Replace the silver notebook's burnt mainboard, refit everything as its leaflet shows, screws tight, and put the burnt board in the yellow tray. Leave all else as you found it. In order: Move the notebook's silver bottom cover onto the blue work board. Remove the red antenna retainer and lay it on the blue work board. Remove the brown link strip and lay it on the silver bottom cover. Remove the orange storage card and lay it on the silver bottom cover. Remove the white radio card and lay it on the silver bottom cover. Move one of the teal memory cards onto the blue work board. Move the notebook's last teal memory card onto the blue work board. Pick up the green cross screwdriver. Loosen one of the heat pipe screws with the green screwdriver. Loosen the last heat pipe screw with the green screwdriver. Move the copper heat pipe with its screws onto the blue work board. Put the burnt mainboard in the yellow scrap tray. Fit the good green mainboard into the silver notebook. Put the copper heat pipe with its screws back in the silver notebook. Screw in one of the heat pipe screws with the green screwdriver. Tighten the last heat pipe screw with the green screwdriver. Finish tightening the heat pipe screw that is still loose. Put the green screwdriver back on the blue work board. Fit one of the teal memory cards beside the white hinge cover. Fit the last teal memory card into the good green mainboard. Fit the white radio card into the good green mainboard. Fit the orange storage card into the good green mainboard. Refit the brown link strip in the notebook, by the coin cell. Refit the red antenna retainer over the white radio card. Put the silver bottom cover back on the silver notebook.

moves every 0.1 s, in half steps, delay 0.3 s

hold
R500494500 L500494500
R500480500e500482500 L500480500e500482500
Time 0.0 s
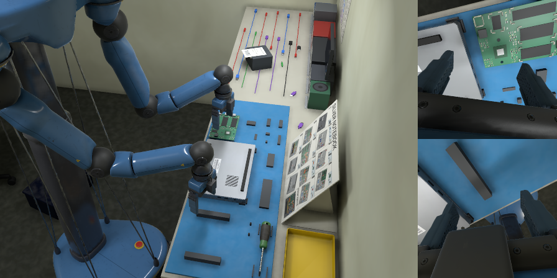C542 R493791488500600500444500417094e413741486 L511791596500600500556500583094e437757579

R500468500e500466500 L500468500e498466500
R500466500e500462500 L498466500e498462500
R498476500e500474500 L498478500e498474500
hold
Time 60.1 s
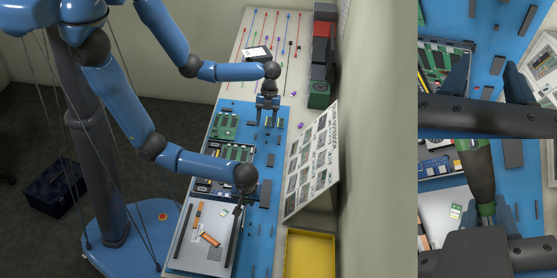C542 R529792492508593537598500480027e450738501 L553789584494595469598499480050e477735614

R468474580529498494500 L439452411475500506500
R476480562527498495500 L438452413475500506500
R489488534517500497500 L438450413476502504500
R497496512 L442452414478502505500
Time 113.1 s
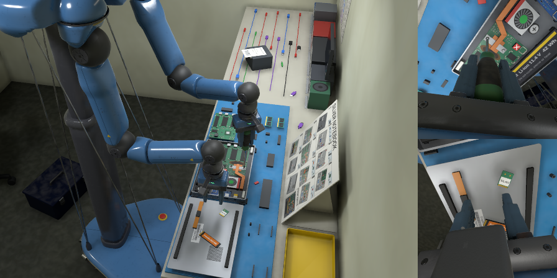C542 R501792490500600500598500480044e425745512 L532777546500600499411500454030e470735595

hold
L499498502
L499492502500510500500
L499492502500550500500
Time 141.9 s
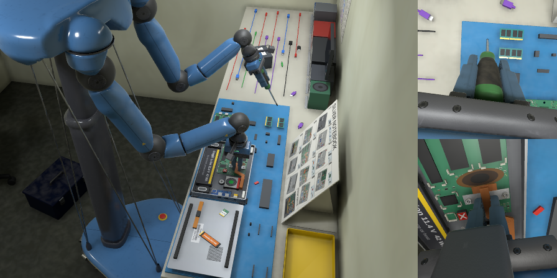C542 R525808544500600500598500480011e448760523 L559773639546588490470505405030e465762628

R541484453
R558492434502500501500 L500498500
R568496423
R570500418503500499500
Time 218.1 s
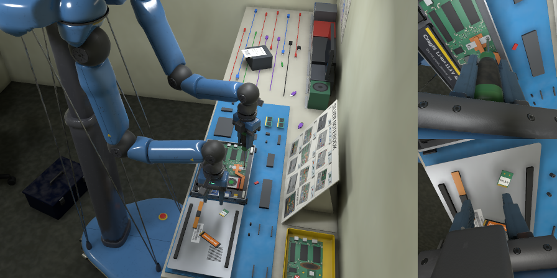C542 R502792490500600500598500480044e426745512 L531777546500600501561500421030e470735594

L499502502498610499500
L500502500497568501500
L500502500499524502500
hold
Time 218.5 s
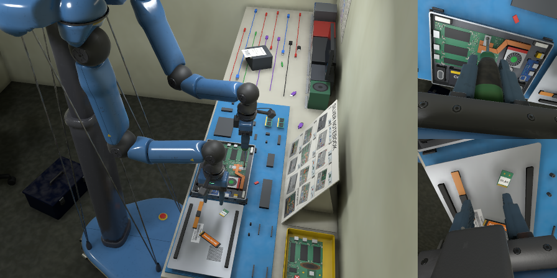C542 R502792489500600500598500480044e426745512 L531777546501600501467501406030e470735594

hold
L500498500
L500494500498490499500
L498492499498450499500
L499494497500406500500
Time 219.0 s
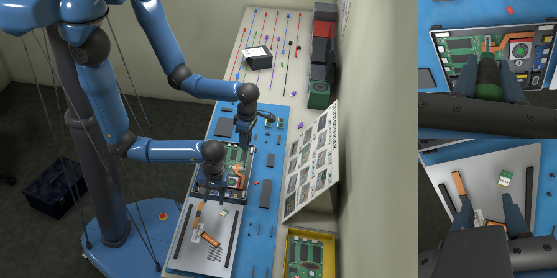C542 R502792489500600500598500480044e426745512 L531777546500600501457501410030e470735594

L499498497500386500500
L501500498500382500500
L500500500500382500500
L500498500500382500500
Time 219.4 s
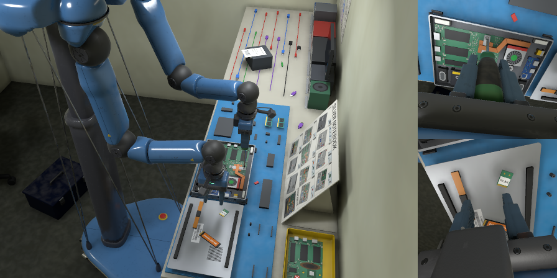C542 R502792489500600500598500480044e426745512 L531776546500600500493500400030e470735594

L501498498500382500500
L503498499500382500500
L502498501500382500500
L502498501500382500500
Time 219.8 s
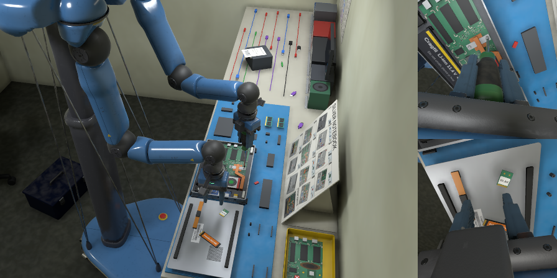C542 R502792489500600500598500480044e426745512 L531777546500600500573500432030e470735594

L500498500500382500500
L502500501500382500500
L502500501500382500500
L502498501500382500500
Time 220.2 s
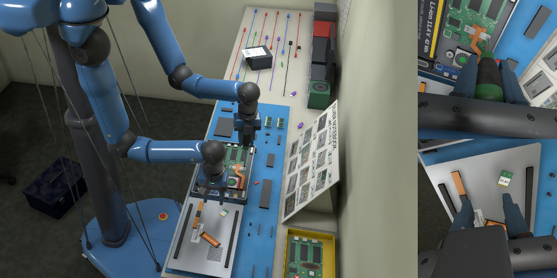C542 R502792489500600500598500480044e426745512 L532776545500600500597500526030e471734594

L499498502498382499500
L499500502498382499500
L499500502500382500500
L499498502500382500500
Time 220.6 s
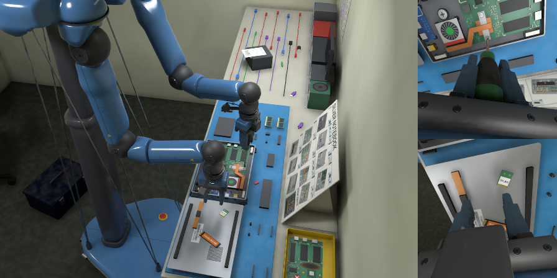C542 R502792489500600500598500480044e426745512 L532776546500600500540500592030e471734594

L499498502500382500500
L499500502500382500500
L497500501500382500500
L497500501500390500500
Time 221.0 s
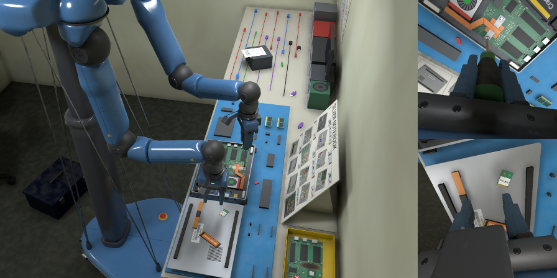C542 R502792489500600500598500480044e426745512 L532776546500600500464500593030e471734594

L497504501500432500500
L499508502500484500500
L500506500500546500500
L500504500500594500500
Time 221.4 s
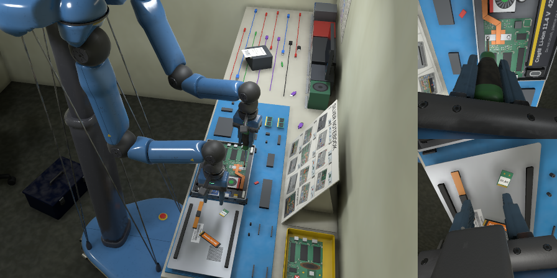C542 R502792489500600500598500480044e426745512 L532777546500600500405500532030e471735594

L503504499500616500500
L503502499500620500500
L501502498500618500500
L501502498500618500500
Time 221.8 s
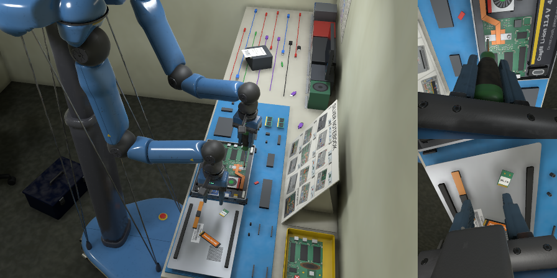C542 R501792489500600500598500480044e426745512 L532777546500600500423500564030e471735594

L501502498500620500500
L501502498498620499500
L501502498498618499500
L499502497498618499500
